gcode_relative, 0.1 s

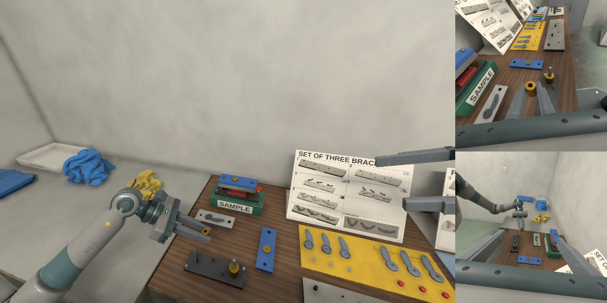R 430 -341 411, 31 88 -35, 94 -33 2, 128. L 514 67 122, 2 -81 -59, -100 -2 -1, 23. Base. Camera 145 -2 639, 87 0 -49, 0 -100 0

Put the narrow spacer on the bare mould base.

T2 G91 G1 X-7.0 Y7.5 Z0.2 A0.0 B0.0 C0.0 S0.1
